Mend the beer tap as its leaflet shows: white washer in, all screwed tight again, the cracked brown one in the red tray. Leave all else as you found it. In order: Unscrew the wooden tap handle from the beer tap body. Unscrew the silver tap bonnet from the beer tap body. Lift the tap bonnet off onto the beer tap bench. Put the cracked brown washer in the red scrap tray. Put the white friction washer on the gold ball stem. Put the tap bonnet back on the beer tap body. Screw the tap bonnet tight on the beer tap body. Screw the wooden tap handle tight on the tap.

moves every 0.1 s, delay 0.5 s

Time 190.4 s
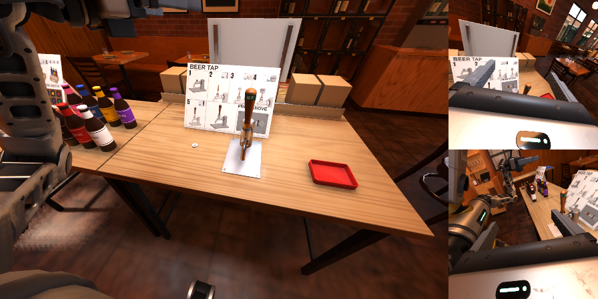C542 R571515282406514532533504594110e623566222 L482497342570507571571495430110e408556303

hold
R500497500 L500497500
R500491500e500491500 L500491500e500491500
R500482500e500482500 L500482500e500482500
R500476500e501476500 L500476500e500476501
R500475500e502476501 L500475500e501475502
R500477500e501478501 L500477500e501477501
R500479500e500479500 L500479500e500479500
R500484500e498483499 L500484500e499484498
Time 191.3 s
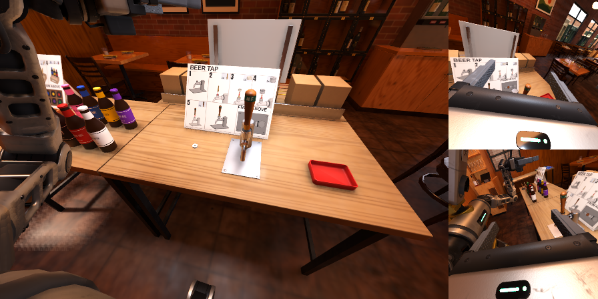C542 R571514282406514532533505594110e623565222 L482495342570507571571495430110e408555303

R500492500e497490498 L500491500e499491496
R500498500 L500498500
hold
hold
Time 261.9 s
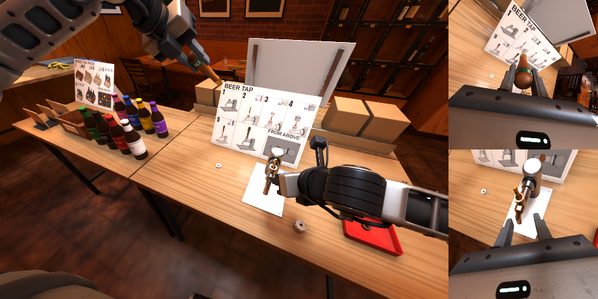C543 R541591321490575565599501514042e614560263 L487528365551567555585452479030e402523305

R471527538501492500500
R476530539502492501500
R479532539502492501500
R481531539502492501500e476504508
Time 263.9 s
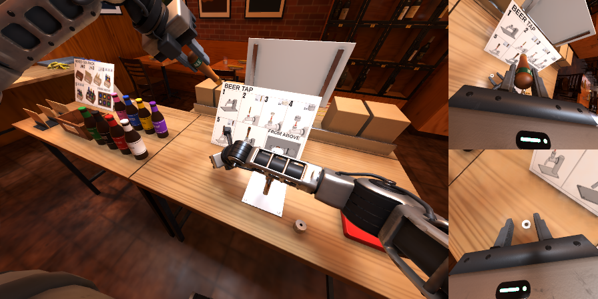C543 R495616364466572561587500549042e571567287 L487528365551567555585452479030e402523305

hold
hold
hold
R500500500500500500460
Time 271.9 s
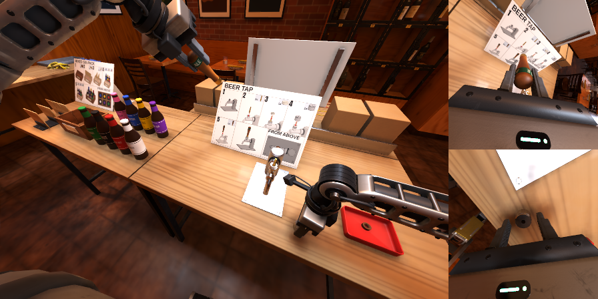C543 R560623300500600500560500580054e618557258 L487527365551567555585452479030e402523305

hold
R500500500500500500460
R500500500500500500460
R500500500500500500460
R500500500500500500490
R500494500500500500490
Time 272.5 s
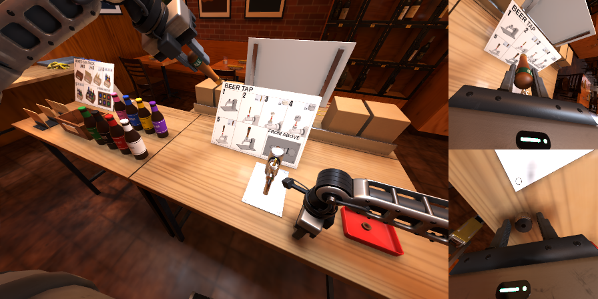C543 R560625300500600500560500580054e618558258 L487527365551567555585452479030e402523305

R500483501500499500490
R499469503500495500500
R497457506500489500500e502477509
R496450508500484500500
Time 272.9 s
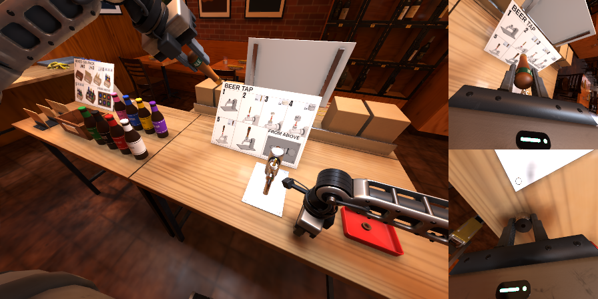C543 R560625300500600500560500580033e618558258 L487527365551567555585452479030e402523305

R495447509499482500500
R494448509499482500500
R493449512500482500500
R491456517500481500500
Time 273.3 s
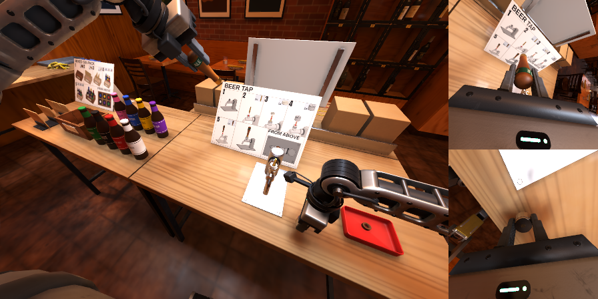C543 R560616300500600500555500583033e619556259 L487527365551567555585452479030e402523305

R488466524500481500500
R484478531500481500500
R481488536500482500500
R479496539500484500500
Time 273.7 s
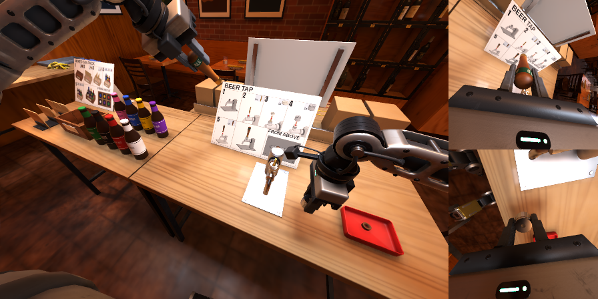C543 R558594304500600500532500595033e618545264 L487527365551567555585452479030e402523305

R479502540501485500500
R481504536501486500500
R486504528501490500500
R491502517501494500500
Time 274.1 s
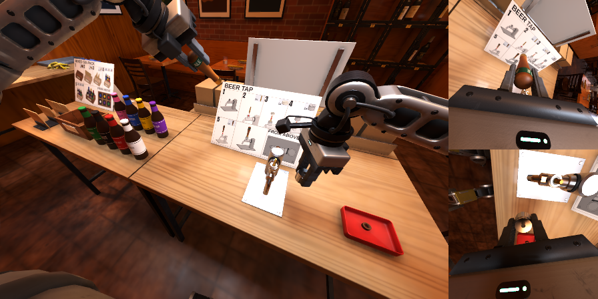C543 R552581316500600499504501600033e611538273 L487527365550567555585452479030e402523305

R497501507
R500500502
hold
hold
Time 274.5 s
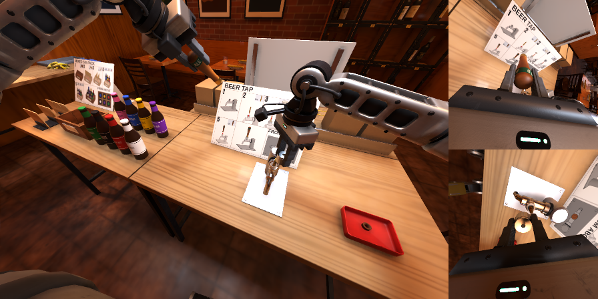C543 R543581331500600499483501598033e599537284 L487527365550567555585452479030e402523305

R499507500
R499515500
R500517500
R500516500
R500514500
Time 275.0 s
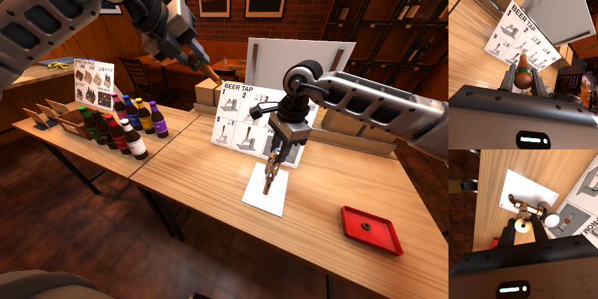C543 R542582334500600500479500598033e595537286 L487527365551567555585452479030e402523305

R500514499
R500514499
R500513500500503500500
R500508500500521500500
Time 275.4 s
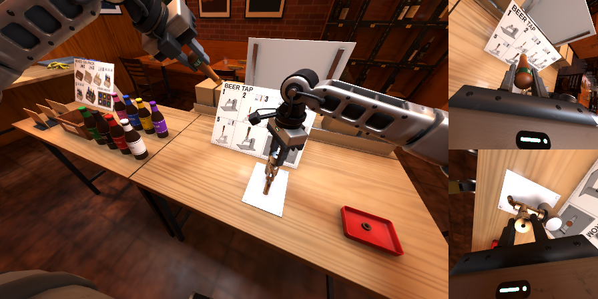C543 R542587334500600500479500598033e595539286 L487527365551567555585452479030e402523305

R500503500500540500500
R500502500500550500500
R500502500500552500500 L500500500
R500502500500552500500
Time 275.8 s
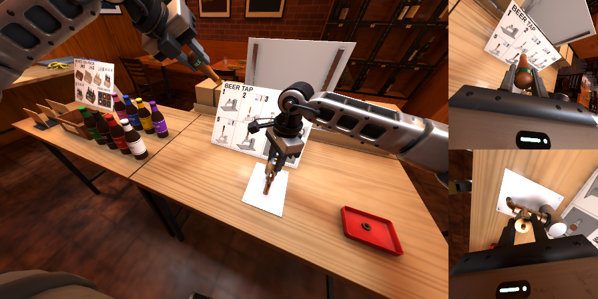C543 R542593334500600500479500598033e595542285 L487527365551567555585452479030e402523305

R500502500500552500500
R500502500500553500500
R500502500500553500500
R500502500500552500500
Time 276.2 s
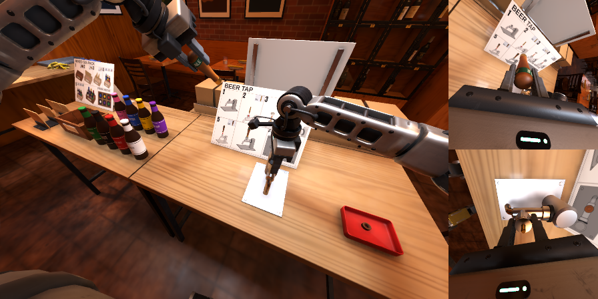C543 R542595334500600500527500596032e595544285 L487527365551566555585452479030e402523305

R500502500500552500500
R500502500500552500500
R500502500500553500500
R500502500500553500500
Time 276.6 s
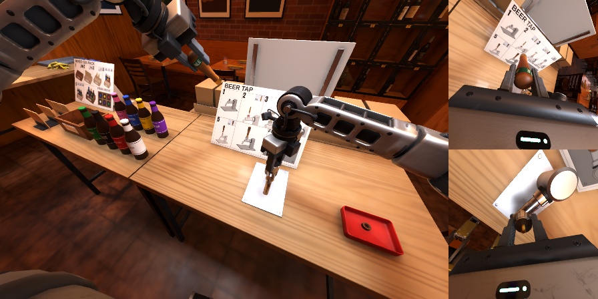C543 R542595334500600500586500551032e595545285 L487527365551567555585452479030e402523305

R500502500500552500500
R500502500500552500500
R500502500500553500500
R500502500500553500500
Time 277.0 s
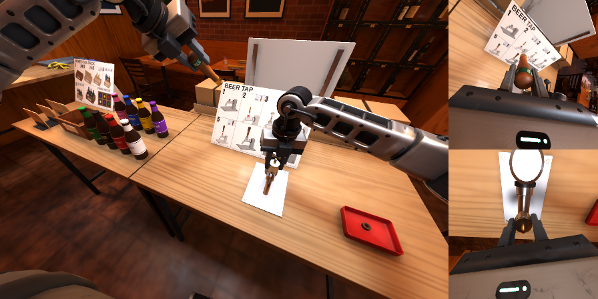C543 R542595334500600500598500478032e594547285 L487527365551567555585452479030e402523305

R500502500500552500500
R500502500500552500500
R500502500500549500500
R500502500500532500500
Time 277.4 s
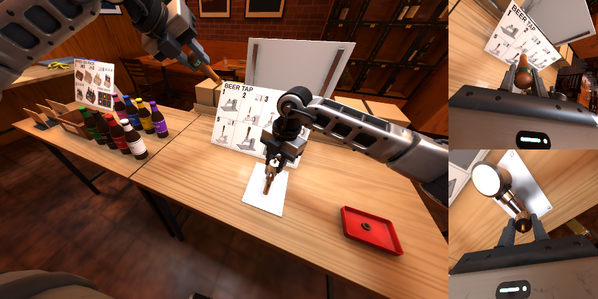C543 R542595334500600500555500417032e594549285 L487527365551567555585452479030e402523305

hold
hold
hold
R500502500500500500514
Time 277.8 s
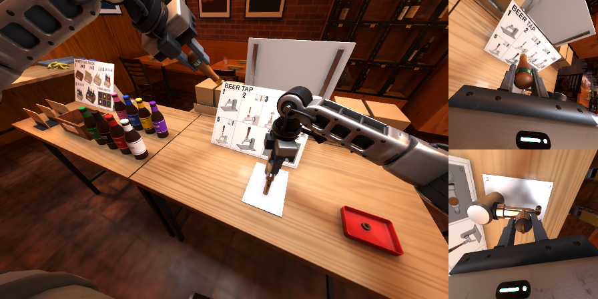C543 R542595334500600500483500402032e593551285 L487527365551567555585452479030e402523305

hold
hold
hold
R500499500500488500500
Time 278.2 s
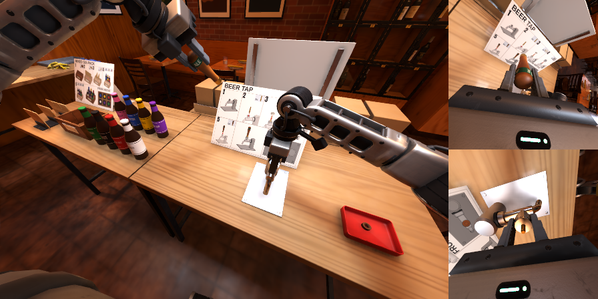C543 R542595334500600500456500410032e593552285 L487527365551567555585452479030e402523305

R500500500500466500500
R500500500500450500500
R500500500500444500500
R500500500500443500500
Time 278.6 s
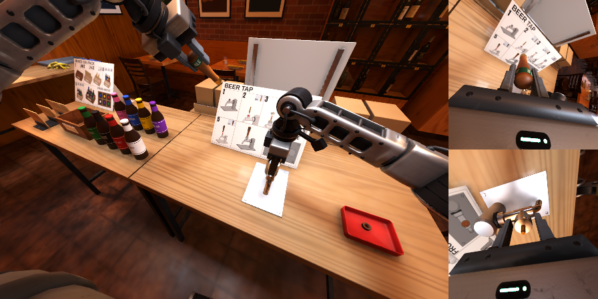C543 R542595334500600500456500410046e593552285 L487527365551567555585452479030e402523305

R500500500500444500500
R500500500500444500500
R500500500500443500500
R500500500500443500500
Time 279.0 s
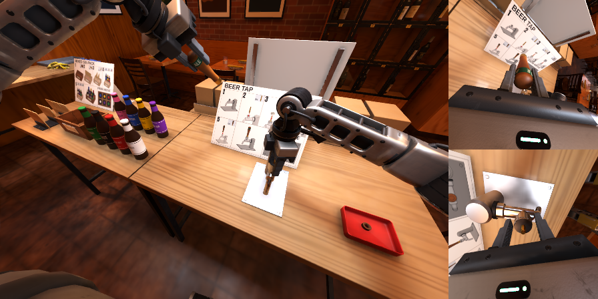C543 R542595334500600500507500400046e593551285 L487527365551567555585452479030e402523305

R500499500500444500500
R500500500500444500500
R500500500500443500500
R500500500500443500500
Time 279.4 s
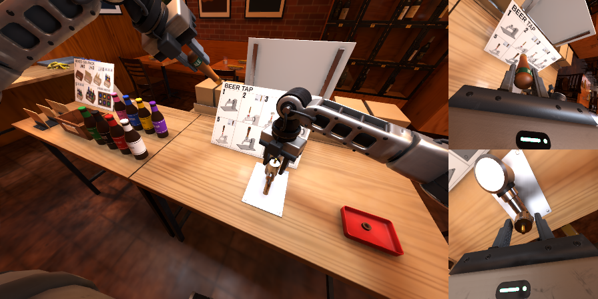C543 R542595334500600500579500438046e594548285 L487527365551567555585452479030e402523305

R500500500500444500500
R500500500500444500500
R500500500500444500500
R500500500500443500500
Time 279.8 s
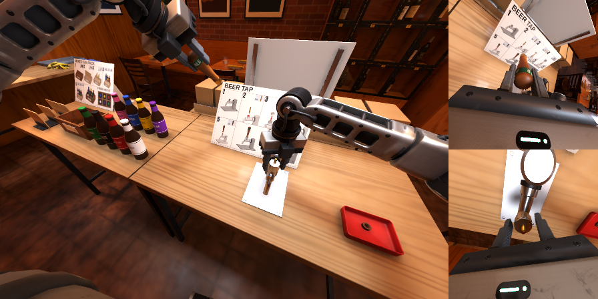C543 R542595334500600500599500517046e594546285 L487527365551567555585452479030e402523305

R500500500500443500500
R500500500500444500500
R500500500500444500500
R500500500499443500500
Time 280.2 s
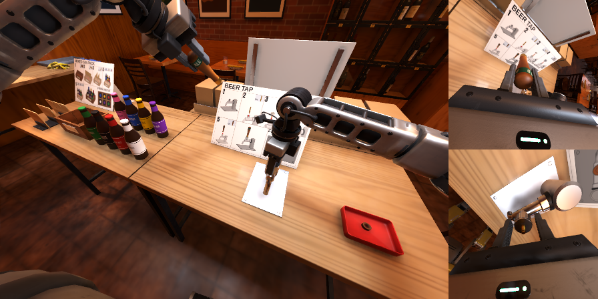C543 R542595334500600500554500584046e595544285 L487527365551567555585452479030e402523305

R500500500499443499500
R500500500500444500500
R500500500500444500500
R500500500500444500500
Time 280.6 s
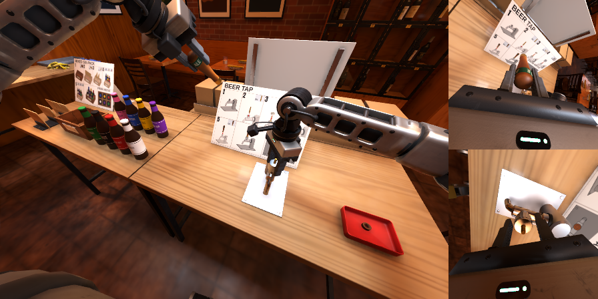C543 R542595334500600500474500597046e595543285 L487527365551567555585452479030e402523305

R500499500500443500500
R500500500500443500500
R500500500500444500500
R500500500500456500500
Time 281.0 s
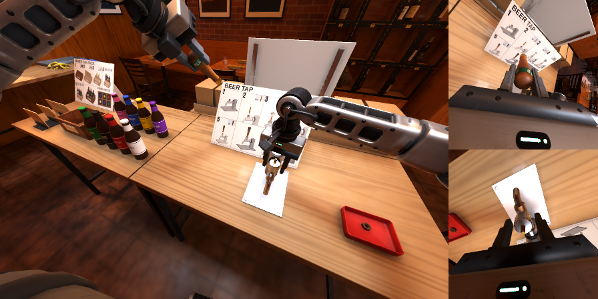C543 R542595334500600500411500546046e595542285 L487527365551567555585452479030e402523305

R500500500500478500500
hold
hold
R500500500500500500460
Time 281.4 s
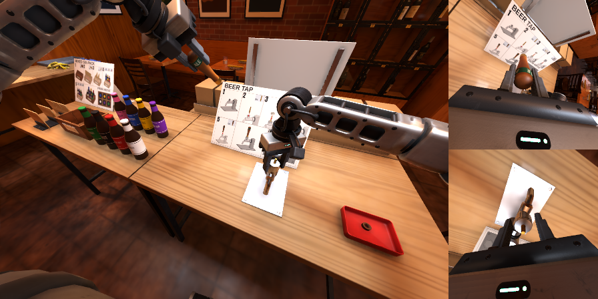C543 R542595334500600500406500465046e595541285 L487527365551567555585452479030e402523305

R500500500500500500460
R500500500500500500462
hold
R500500500500504500500
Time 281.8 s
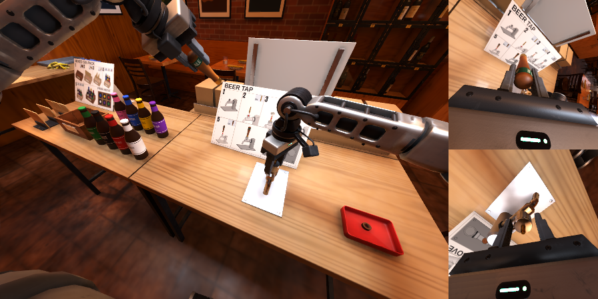C543 R542595334500600500421500439046e595540285 L487527365551567555585452479030e402523305

R500500500500523500500
R500500500500544500500
R500500500500555500500
R500500500500556500500
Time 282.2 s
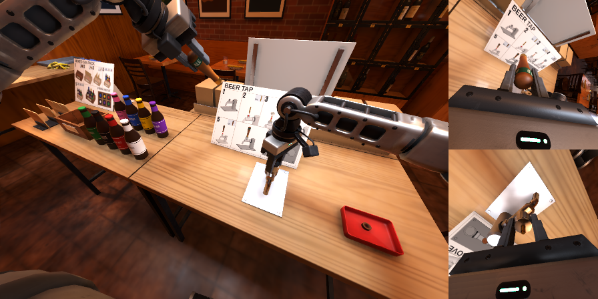C543 R542595334500600500421500439033e595540285 L487527365551567555585452479030e402523305

R500500500500556500500
R500500500500557500500
R500500500500557500500
R500500500500557500500
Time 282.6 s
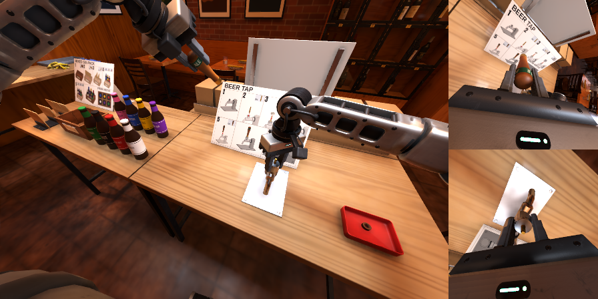C543 R542595334500600500402500478033e595541285 L487527365551567555585452479030e402523305

R500500500500557500500
R500500500500556500500
R500500500500556500500
R500500500500557500500
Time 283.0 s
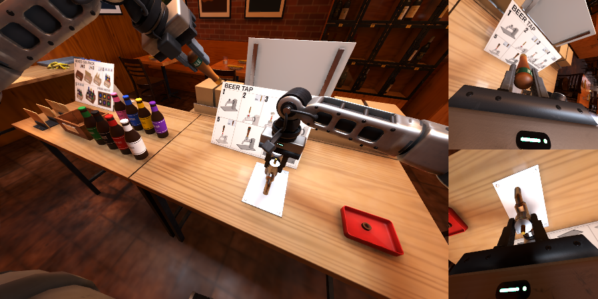C543 R542595334500600500418500557033e595542285 L487527365551567555585452479030e402523305

R500500500500557500500
R500500500500557500500
R500500500500556500500
R500500500500556500500
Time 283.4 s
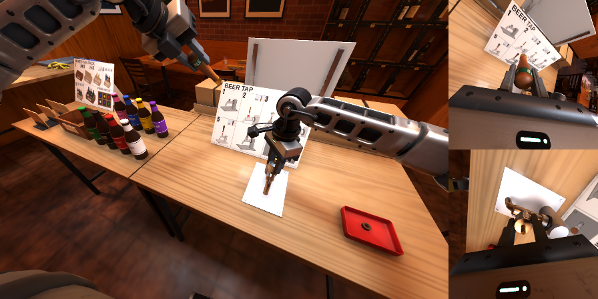C543 R542595334500600500487500599033e595543285 L487527365551567555585452479030e402523305

R500500500501557500500
R500500500501557500500
R500500500500557500500
R500500500500557500500
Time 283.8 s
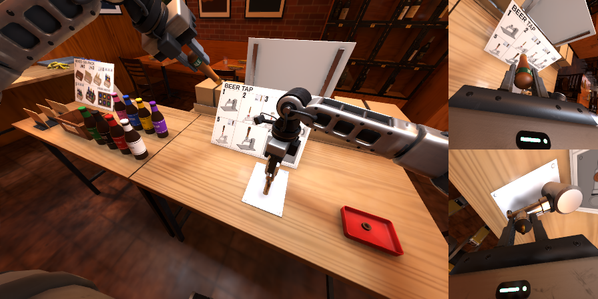C543 R542595334500600500565500576033e595544285 L487527365551567555585452479030e402523305

R500500500500556500500
R500500500500556500500
R500500500500557500500
R500500500500557500500
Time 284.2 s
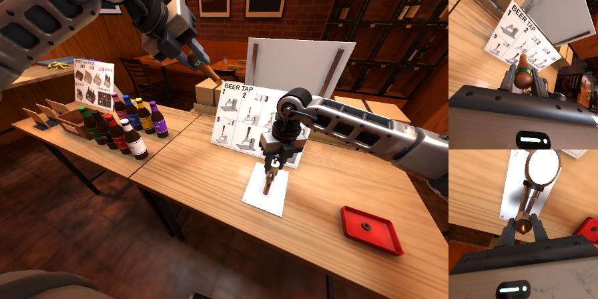C543 R542595334500600500600500504033e595546285 L487527365551567555585452479030e402523305

R500500500500557500500
R500500500500557500500
R500500500500556500500
R500500500500552500500
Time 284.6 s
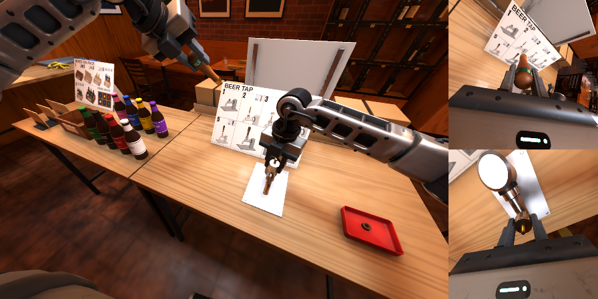C543 R542595334500600500570500429033e594548285 L487527365551567555585452479030e402523305

R500500500500534500500
hold
hold
hold
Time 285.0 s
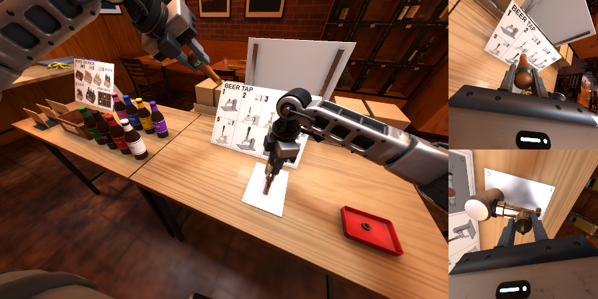C543 R542596334500600500494500400033e594550285 L487527365551567555585452479030e402523305

R500500500500500500513
hold
hold
hold
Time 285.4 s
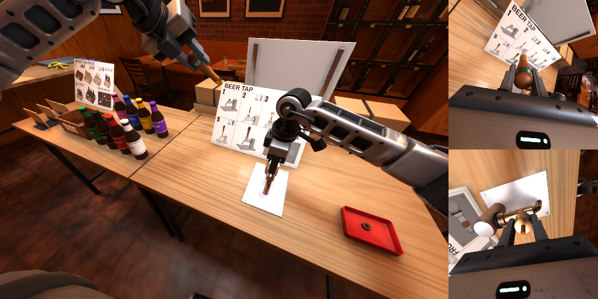C543 R542596334500600500455500410033e593551285 L487527365551567555585452479030e402523305

R500500500500487500500
R500500500500465500500
R500500500500450500500
R500500500500445500500
R500500500500443500500
